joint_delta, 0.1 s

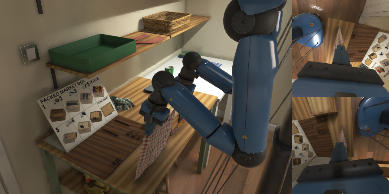R joints -40 -8 131 -9 -113 -54, 341 -39 282, 23 0 -97, -97 1 -23, 2. L joints -4 -17 139 -1 -109 -87, 348 199 283, 23 0 -97, 97 -1 23, 2. Torso joints 837. Base. Camera 6 806 815, 44 -75 -48, -86 -51 0

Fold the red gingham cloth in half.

R476490532475493509502 L500483537501505501503 B500500500
